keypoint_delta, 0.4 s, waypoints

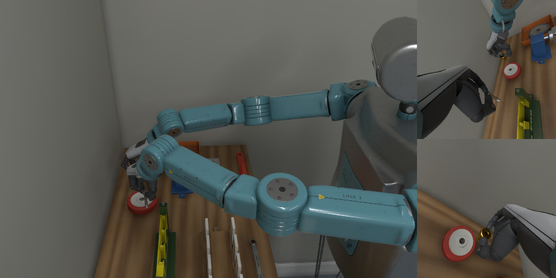R -218 751 958, -1 100 1, -98 -1 18, 12, tips 17 28 107, 18 65 107, 7 45 63. L -170 669 761, 0 100 0, 73 0 -68, 2, tips 18 -34 106, 18 -58 107, 7 -45 63. Base. Camera 1745, 0 54 84, 100 0 0

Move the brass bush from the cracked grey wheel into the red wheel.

R500548484488500501512500495t500506498i501493497m500500500 L500500500497500503503500497t501496498i501506497m500500500 B500500500
